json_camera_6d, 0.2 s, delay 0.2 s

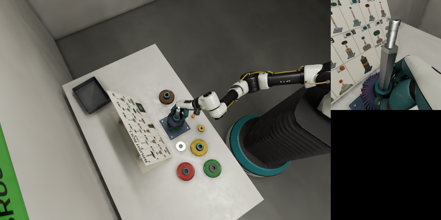R 62 40 1069, -31 69 65, -81 -55 20, 23, tips 15 20 124, 15 73 125, 7 44 66, -9 40 59, -21 40 54. Base. Camera 1145, 2 -37 -93
{"arm": {"position": [0.062, 0.040, 1.069], "rotation": [-0.490, 0.468, -0.735, -0.815, -0.546, 0.195], "gripper": 0.023, "thumb": [0.015, 0.020, 0.124], "index": [0.015, 0.073, 0.125], "middle": [0.007, 0.044, 0.066], "ring": [-0.009, 0.040, 0.059], "little": [-0.021, 0.040, 0.054]}, "base": [0.000, 0.000, 0.000]}

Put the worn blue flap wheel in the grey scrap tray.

{"arm": {"position": [0.062, 0.038, 1.064], "rotation": [-0.489, 0.468, -0.736, -0.815, -0.545, 0.195], "gripper": 0.009, "thumb": [0.016, 0.035, 0.121], "index": [0.017, 0.057, 0.122], "middle": [0.007, 0.045, 0.063], "ring": [-0.010, 0.042, 0.056], "little": [-0.021, 0.041, 0.051]}, "base": [0.000, 0.000, 0.000]}
